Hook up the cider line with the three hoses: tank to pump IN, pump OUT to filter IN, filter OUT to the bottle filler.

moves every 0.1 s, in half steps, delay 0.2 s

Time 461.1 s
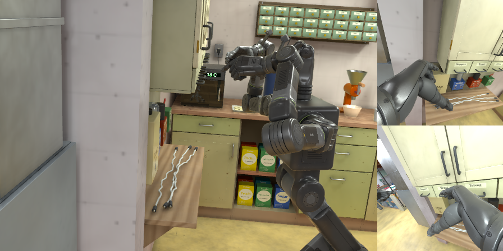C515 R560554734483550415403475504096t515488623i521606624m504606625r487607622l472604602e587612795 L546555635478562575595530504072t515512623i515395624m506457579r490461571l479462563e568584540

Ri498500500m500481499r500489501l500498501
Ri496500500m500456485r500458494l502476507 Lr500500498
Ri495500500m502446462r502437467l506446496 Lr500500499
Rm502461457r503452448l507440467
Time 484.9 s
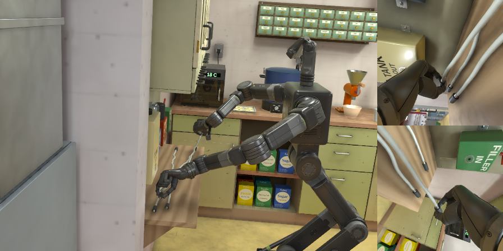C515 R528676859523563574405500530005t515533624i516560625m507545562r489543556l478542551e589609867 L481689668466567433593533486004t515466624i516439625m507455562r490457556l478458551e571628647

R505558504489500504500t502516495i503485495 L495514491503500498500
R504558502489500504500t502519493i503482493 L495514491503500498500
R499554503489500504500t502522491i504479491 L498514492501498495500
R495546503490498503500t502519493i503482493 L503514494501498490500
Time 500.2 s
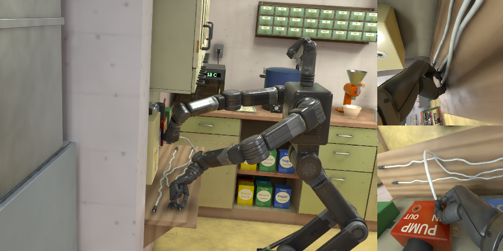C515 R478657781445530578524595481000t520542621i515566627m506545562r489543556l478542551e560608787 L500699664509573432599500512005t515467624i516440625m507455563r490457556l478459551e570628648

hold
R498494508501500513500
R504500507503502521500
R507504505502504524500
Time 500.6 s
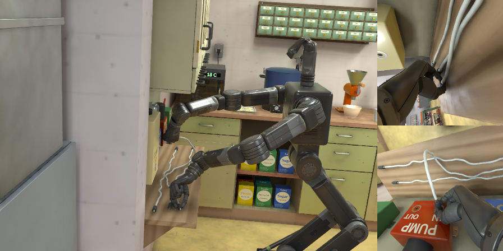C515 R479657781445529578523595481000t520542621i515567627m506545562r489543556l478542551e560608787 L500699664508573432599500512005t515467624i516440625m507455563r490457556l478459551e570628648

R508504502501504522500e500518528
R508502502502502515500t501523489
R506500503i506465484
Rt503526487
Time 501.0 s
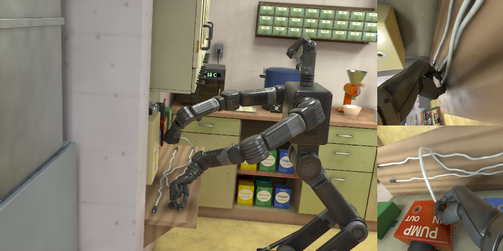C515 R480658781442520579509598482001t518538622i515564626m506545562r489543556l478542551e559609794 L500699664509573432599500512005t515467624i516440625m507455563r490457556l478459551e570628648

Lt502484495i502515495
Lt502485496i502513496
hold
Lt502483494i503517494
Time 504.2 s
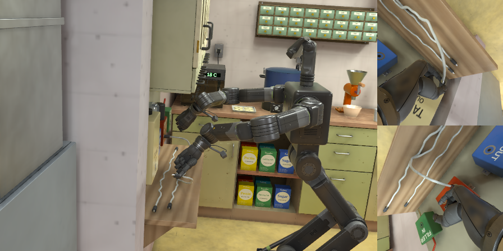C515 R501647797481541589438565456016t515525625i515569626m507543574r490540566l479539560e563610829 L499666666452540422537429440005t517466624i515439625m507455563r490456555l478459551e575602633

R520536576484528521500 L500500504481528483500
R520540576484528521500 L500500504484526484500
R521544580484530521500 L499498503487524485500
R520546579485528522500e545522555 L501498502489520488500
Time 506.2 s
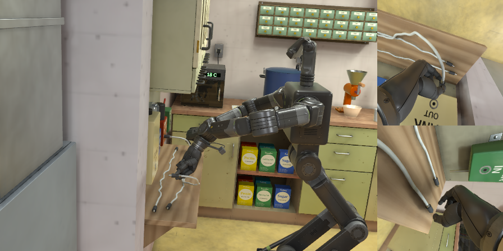C515 R517690858510574567401500516016t515525625i515569626m507543574r490540566l479539560e599632865 L497667667432537436497412453004t515466624i516440625m507455563r490456555l478459551e573598635

R502496499
hold
hold
R502496499
R501496497
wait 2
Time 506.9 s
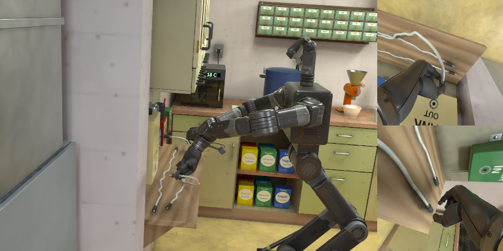C515 R517690858510573567401500516016t515525625i515569626m507543574r490540566l479539560e599632865 L497667667432537436497412453004t515466624i516440625m507455563r490456555l478459551e573598635

hold
L493488500499504498500
L483478498499510498500
L471466498501516497500t502475489i505528486
L464462498501518497500t501483494i503521491
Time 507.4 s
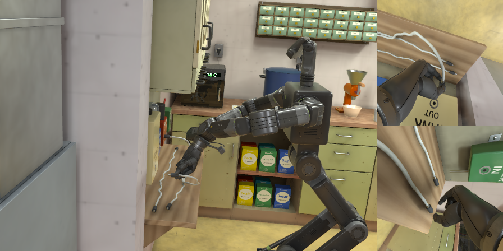C515 R517690858510573567401499516016t515525625i515569626m507543574r490540566l479539560e599632865 L496666667432537437496412453004t515466624i516440625m507455563r490456555l478459551e573597635

L465468499501516497500t500489497i502515495m500500499l500499499
L466478501499512498500
L473488502t500487496
L482494501m500500501l500500501
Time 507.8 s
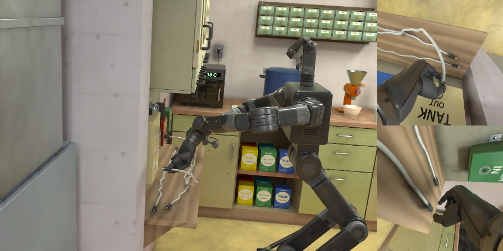C515 R517690858510573567401499515016t515525625i515569626m507543574r490540566l479539560e599632865 L489660667426538445489412454005t515467624i515440625m507455562r490456555l478458550e573595635

L494498501
hold
Lt500486495i503517493
Lt501483494i504520492
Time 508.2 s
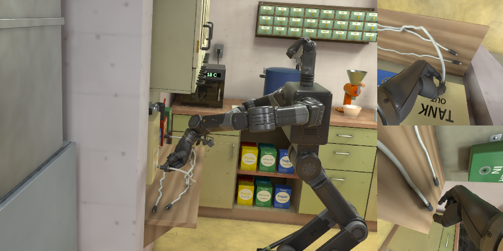C515 R517690858510573567401500515016t515525625i515569626m507543574r490540566l479539560e599632865 L485659668425538446488412454005t515467624i515439626m507455563r490456555l478458551e571595637

L502498499t501480492i505523490
Lt501476491i504526488
Lt502474490i498528486
Lt509479492i493523489
Lt514486496i498517493m500500499l501500499
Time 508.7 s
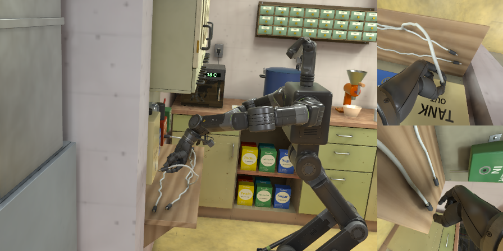C515 R517690858510573567401500515016t515525625i515569626m507543574r490540566l479539560e599632865 L485659668425538446488412454000t510463622i528444625m507455563r490456555l478458551e571595637

Lt515488497i501513495
Lt510486496
Lt502486495i502513495
Lt497486495m500500501l500500501
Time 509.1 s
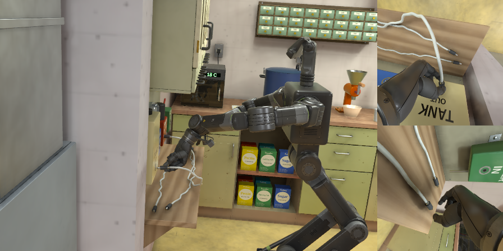C515 R517690858510573567401500516016t515525625i515569626m507543574r490540566l479539560e599632865 L485659668425538446488412454005t517468624i516440625m507455562r490456555l478458550e571595637

Lt495487496i502514495
hold
hold
hold
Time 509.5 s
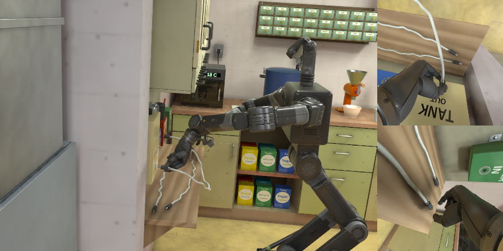C515 R517690858510573567401500516016t515525625i515569626m507543574r490540566l479539560e599632865 L485659668425538446488412454005t519466624i515439625m507455563r490456555l478458551e571595637

hold
hold
hold
hold
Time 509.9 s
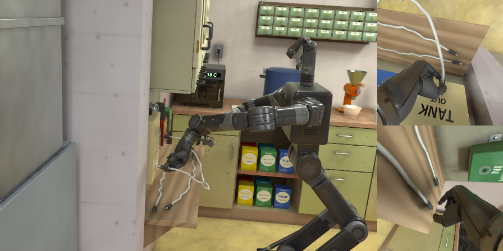C515 R517690858510573567401500515016t515525625i515569626m507543574r490540566l479539560e599632865 L485659668425538446488412454005t517467624i515439625m507455563r490456555l478458551e571595637

hold
hold
hold
hold
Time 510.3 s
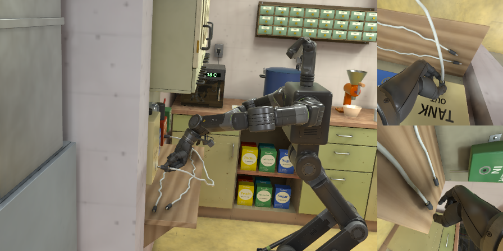C515 R517690858510573567401500515016t515525625i515569626m507543574r490540566l479539560e599632865 L485659668425538446488412454005t517467624i515439625m507455563r490456555l478458551e571595637

hold
hold
hold
hold
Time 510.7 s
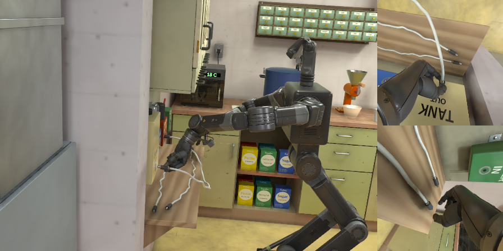C515 R517690858510573567401500515016t515525625i515569626m507543574r490540566l479539560e599632865 L485659668425538446488412454005t517467624i515439625m507455563r490456555l478458551e571595637

hold
hold
hold
hold
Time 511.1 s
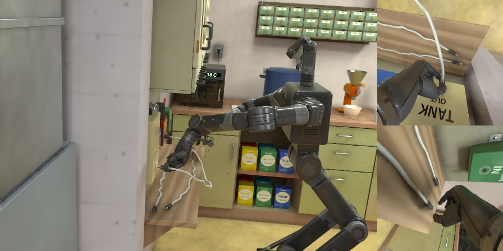C515 R517690858510573567401500515016t515525625i515569626m507543574r490540566l479539560e599632865 L485659668425538446488412454005t516467624i515439625m507455563r490456555l478458551e571595637

Lt498487496i503516494
hold
hold
hold
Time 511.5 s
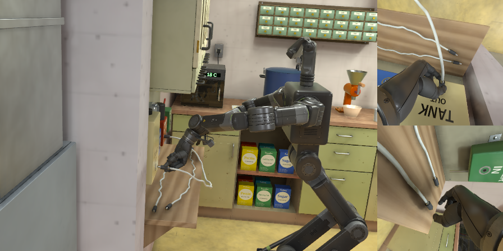C515 R517690858510573567401500515016t515525625i515569626m507543574r490540566l479539560e599632865 L485659668425538446488412454005t516467624i515439625m507455563r490456555l478458551e571595637

hold
L501496502
L498496504
L491496505
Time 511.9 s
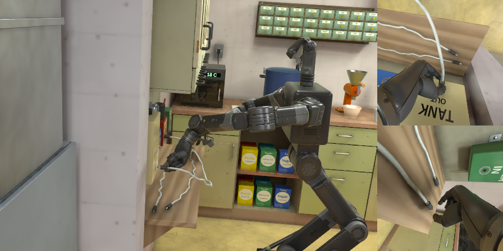C515 R517690858510573567401500515016t515525625i515569626m507543574r490540566l479539560e599632865 L485659668425538446488412454005t515467624i516440625m507455563r490456555l478458551e571595637

L488496503
L487498501
L488498500
L491496501t501487496i502515495
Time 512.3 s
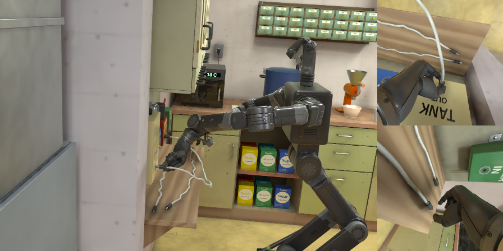C515 R517690858510573567401500516016t515525625i515569626m507543574r490540566l479539560e599632865 L484659668425538446488412454005t514467624i516440625m507455563r490456555l478458551e570595638

Lt502484495i503518493r499501500
Lt502481493i503521491
Lt502478492i503524490
Lt503475490i505527488
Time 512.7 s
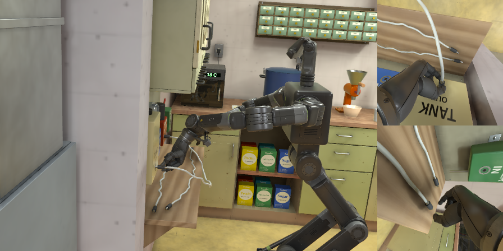C515 R517690858510573567401499515016t515525625i515569626m507543574r490540566l479539560e599632865 L482659668425538446488412454005t515467624i516440625m507455563r490456555l478458551e569595639

Lt503472488i504530485
Lt504471487i502530484
hold
hold
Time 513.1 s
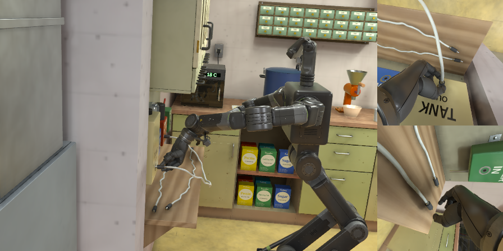C515 R517690858510573567401499515016t515525625i515569626m507543574r490540566l479539560e599632865 L482659668425538446488412454004t514466624i517440625m507455563r489457556l478458551e569595640

L502496499
L504496500
L507496500
L507496500
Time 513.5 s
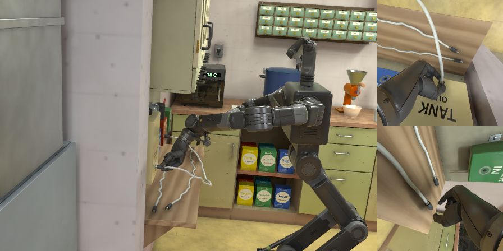C515 R517690858510573567401500515016t515525625i515569626m507543574r490540566l479539560e599632865 L482659668425538446488412454004t514466624i516440625m507455563r489457556l478458551e569595639

L507496500
hold
L507496500
hold
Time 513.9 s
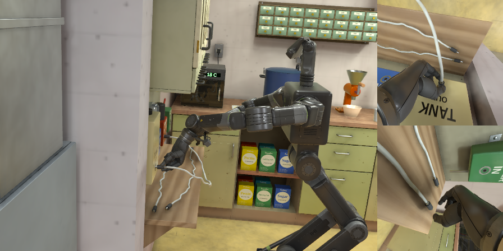C515 R517690858510573567401500516016t515525625i515569626m507543574r490540566l479539560e599632865 L482659668425538446488412454004t514466624i516440625m507455563r489457556l478458551e570595639

hold
L518496499
L525496499
L517496502
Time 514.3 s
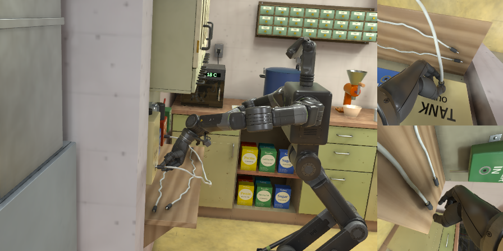C515 R517690858510573567401500516016t515525625i515569626m507543574r490540566l479539560e599632865 L482659668425538446488412454004t514466624i516440625m507455563r489457556l478458551e570595639

L498498501t505474489i505527487
L488500500t505481493i504521491m500500499r500499500l500500499
L486500499t504488496i502514495
L492500498
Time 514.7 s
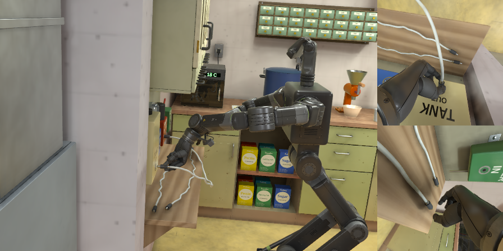C515 R517690858510573567401499516016t515525625i515569626m507543574r490540566l479539560e599632865 L485658668425538446488412454004t514466624i516440625m507455563r489457556l478458551e571595638

L497498499t501488496l501500500e498494504
Lt501485495i503518493
Lt502482494i504522492m499500501
Lt502479492i504524489
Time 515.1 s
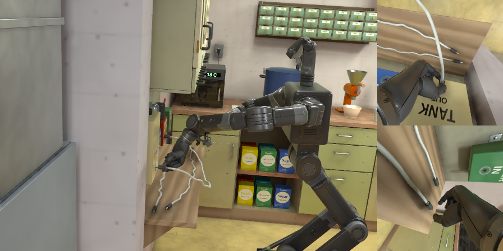C515 R517690858510573567401500515016t515525625i515569626m507543574r490540566l479539560e599632865 L483659668425538446488412454005t517466624i516439625m507455562r490456556l477458550e570595639

Lt502476490i504527487
Lt502477491i502526488
Lt502485495i500517493m500500499r500500499
hold
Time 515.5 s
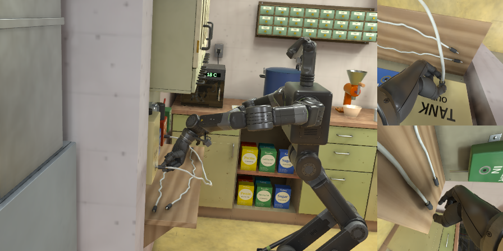C515 R517690858510573567401500516016t515525625i515569626m507543574r490540566l479539560e599632865 L483659668425538446488412454004t516466624i519440625m506455563r490456556l478458550e570594639

Lt503481493i503520492
Lt503478492i504524490
Lt503475490i505526488m500500501r500500501
Lt504471488i505531485
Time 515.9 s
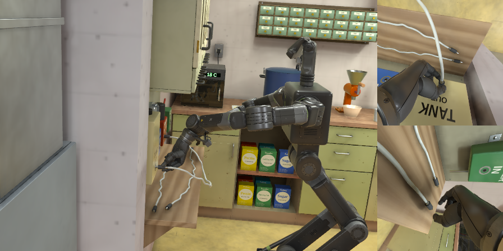C515 R517690858510573567401500516016t515525625i515569626m507543574r490540566l479539560e599632865 L483659668425538446488412454004t516466624i516440625m506455562r490456555l478458550e570594639

L500496496500502496500t503478491i501525488
L495492491500504493500
L488486491500506488500t504474489i503528486
L483486491499508487500t505472488i503531484
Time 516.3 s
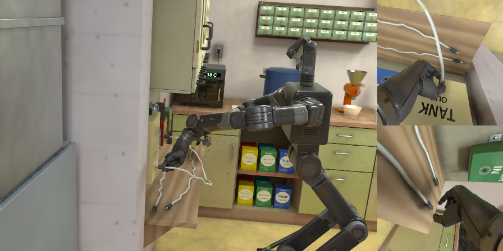C515 R517690858510573567401499515016t515525625i515569626m507543574r490540566l479539560e599632865 L482659668425539446487412455004t516466624i518440625m506455563r490456556l478458550e570594639

L479486491499508487500
L474484494498506489500
L470484496499504494500
L467484496t502474488i505532485
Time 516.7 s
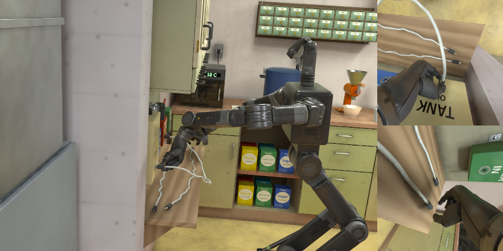C515 R517690858510573567401499515016t515525625i515569626m507543574r490540566l479539560e599632865 L481658666427546449476414456003t515464623i517439625m506455563r490456556l478458550e569593641

L471488498501502502500
Lt499485492
Li504526487
hold
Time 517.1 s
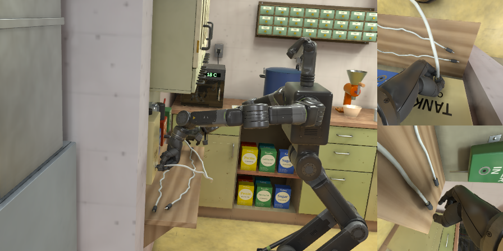C515 R517690858510573567401500515016t515525625i515569626m507543574r490540566l479539560e599632865 L477658664429549450472414457000t520451619i517443624m506455563r490456556l478458550e567594643

L493482511
hold
hold
L493488511502498508500
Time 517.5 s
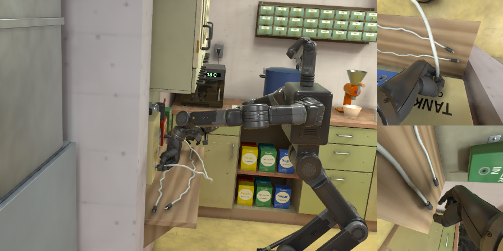C515 R517690858510573567401499515016t515525625i515569626m507543574r490540566l479539560e599632865 L477658664428549450472414457000t520451618i517443624m506455563r490456556l478458550e566594643

L493494508503494512500
L495498507502494515500t498486493i504527486
L495502507502494515500i504527487
L496504505502494515500
L498504504503494514500
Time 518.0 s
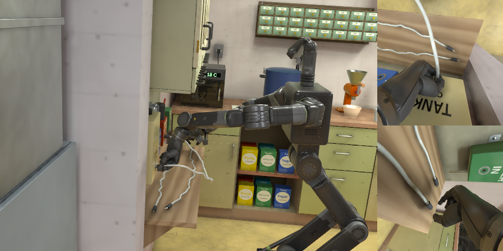C515 R517690858510573567401499516016t515525625i515569626m507543574r490540566l479539560e599632865 L477658664427545449478413456000t520451619i517444624m506455563r490456556l478458550e567594642

Lt498485493i505526487
L499498503500498504500i505526486
Lt498484492
Li505527486
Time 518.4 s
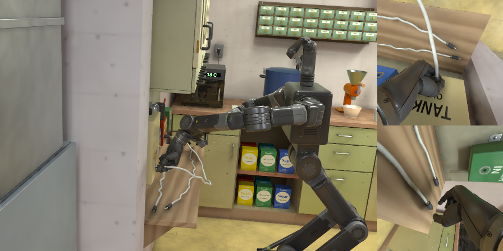C515 R517690858510573567401500516016t515525625i515569626m507543574r490540566l479539560e599632865 L477660665425539446487412454000t521452619i516446624m506455563r490456556l478458550e568596641

Lt498484492
hold
hold
L504498502t498492496i502515494
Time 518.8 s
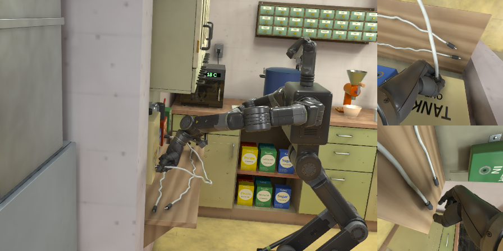C515 R517690858510573567401500516016t515525625i515569626m507543574r490540566l479539560e599632865 L477660665425539446487412454000t521451619i517446624m506455563r490456556l478458550e568596641

L507498500t500500499i500501500
L507500500t500501500i500499500
L505500501t500501500i501499499
L505502504t499502500i500499499
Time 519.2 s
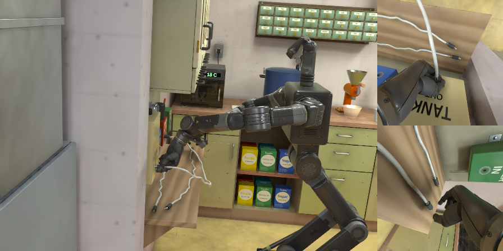C515 R517690858510573567401500516016t515525625i515569626m507543574r490540566l479539560e599632865 L477660665425538446488412454000t521452619i516444625m506455563r490456556l478458550e568596641

L505502504t500503500i500499499
L507502505501498502500t497512503i499493500m500502503r500502503l500502503
L508498507502496503500t495515504i499493501m500501503r500501503l500501503e500496500
Re496494500 L512494509501494506500t495514504m500501507r500502506l501502505e500492500
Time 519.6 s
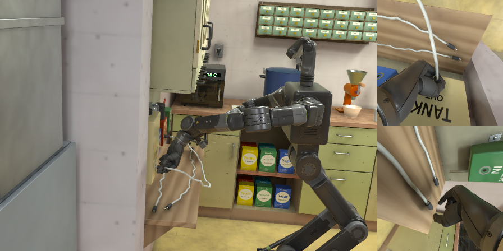C515 R517690858510573567401499516016t515525625i515569626m507543574r490540566l479539560e599632865 L477661665425539446488412454000t521454619i516442624m506455563r490456556l478458550e568596641

L516490512500492507500m500500505r500500504l501501502
L518492511500490507500t498504501i499499500r500500503l501502503
L517494509501490506500t499497501i500502500m500500505r500501504l501501504
L510494506t499495500i500505500
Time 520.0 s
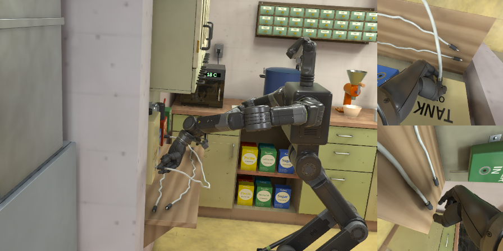C515 R517690858510573567401499515016t515525625i515569626m507543574r490540566l479539560e598631865 L479660667426536443493412453010t516470624i516435625m506457569r490459562l478460555e568595641

hold
L503496501t500495500i500499500
hold
Lt500501500i500504499
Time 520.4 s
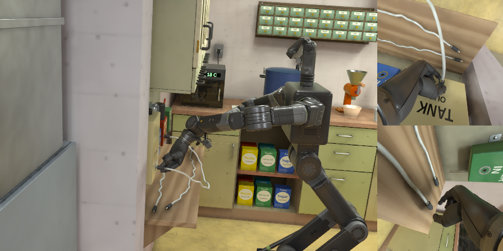C515 R517690858510573567401500515016t515525625i515569626m507543574r490540566l479539560e598631865 L481660668428535440497412453006t515467624i515436626m506457574r490459566l479461559e569595640

Lt500491496i502517495m500500498r500500499l500499499
Lt502479491i504528490m500500497r500500497l500500498
Lt504470486i506532486m500500497l501500497
Lm500500497r500500497l501499497
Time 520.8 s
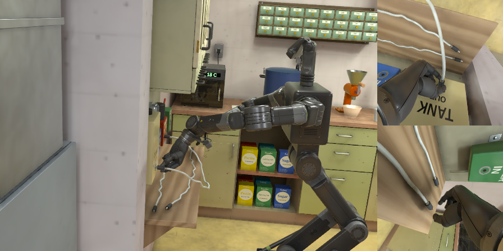C515 R517690858510573567401500515016t515525625i515569626m507543574r490540566l479539560e598631865 L482659668428535440497412453004t515465624i515437625m506457574r490459565l479461559e569595640

Lm500500497r500500497l501499497
Lm500500497r500500497
Li506531485m500500497r500500497l500500498
hold
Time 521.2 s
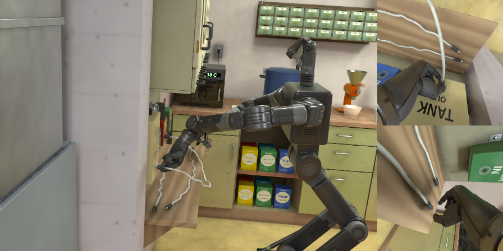C515 R517690858510573567401500515016t515525625i515569626m507543574r490540566l479539560e598631865 L481660668428535440497412453002t515464624i516438625m506457570r490459562l479460556e569595640

Lm500500497r500499497l500500498
hold
L501496497m500500497l500499499
L497496495500502496500
L492494493498504492500m500499498r500499499l500499499
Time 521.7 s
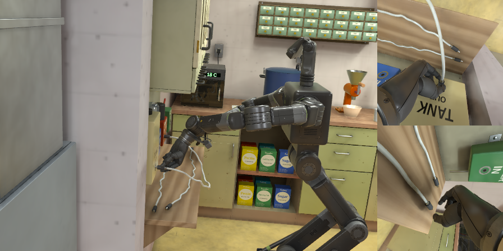C515 R517690858510573567401500515016t515525625i515569626m507543574r490540566l479539560e598631865 L481659668428535440497412453002t515464624i515438625m507456565r490459557l479460552e569595640

L487488494498506489500
L482486492498506489500
L480486493499506491500
L478486494501506495500
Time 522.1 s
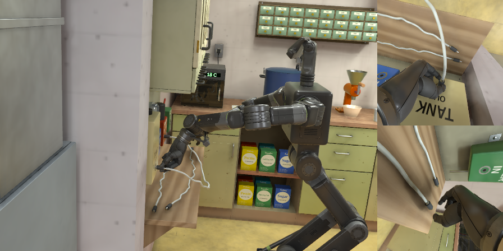C515 R517690858510573567401499515016t515525625i515569626m507543574r490540566l479539560e598631865 L480659667428539442490412454002t516464623i515438625m507455563r490458556l478459551e568594641

L475486496501504497500
L474488494
hold
hold
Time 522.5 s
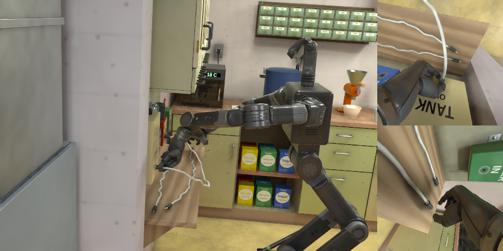C515 R517690858510573567401499515016t515525625i515569626m507543574r490540566l479539560e598631865 L479658667429543444483413454000t518461622i515436626m507455563r490458556l478459551e567594643

hold
hold
L494496497502496511500
L504500500501492518500
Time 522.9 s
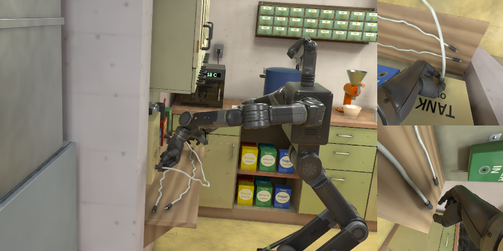C515 R517690858510573567401499515016t515525625i515569626m507543574r490540566l479539560e598631865 L478658667429543444483413454000t518460622i515435626m507455563r490458556l478459551e566594644

L512504500501492518500
L516504500500492516500
L514502501502494511500
hold
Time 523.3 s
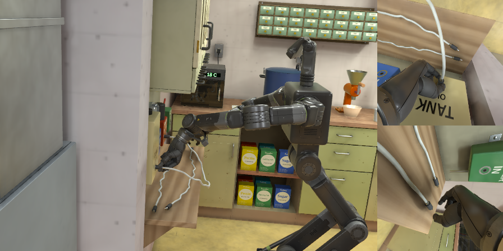C515 R517690858510573567401500516016t515525625i515569626m507543574r490540566l479539560e598631865 L479659667428537442493412453001t516461623i515436626m507455563r490458556l478459551e568594642

L512500500t505473486i506532485r499499499l500499500
hold
hold
hold
